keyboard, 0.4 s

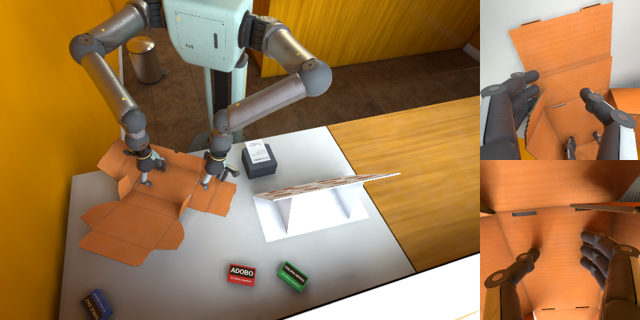R -316 913 543, 0 100 1, 29 -1 96, 60, tips 0 -39 145, 23 38 147, 0 38 147, -23 38 147. L -74 885 504, -17 98 -12, -56 -20 -81, 60, tips 0 39 145, 23 -38 147, 0 -38 146, -23 -39 147. Base. Camera 1713, 3 82 57, 100 -4 0

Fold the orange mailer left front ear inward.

R> z4 L> a41 r14 s12 k6 e25 l1
